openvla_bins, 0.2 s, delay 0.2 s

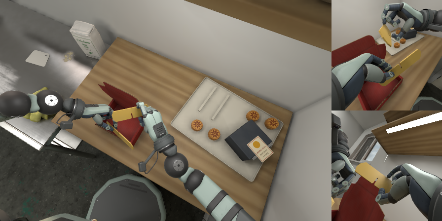R -87 2 544, -60 -47 65, -3 -80 -60, 22, tips 13 15 91, 14 62 92, 5 38 54, -9 35 48. L -186 59 597, 36 77 54, -74 58 -34, 0, tips 14 -34 104, 20 -45 105, 7 -44 105, -8 -36 47. Base. Camera 1522, -2 -35 -94

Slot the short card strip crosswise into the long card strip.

118 138 136 137 124 123 23 128 128 128 128 128 128 128 128 128 128 128 128 128 128 128 128 130 130 0 128 128 128 128 128 128 128 128 128 128 128 128 128 128 128
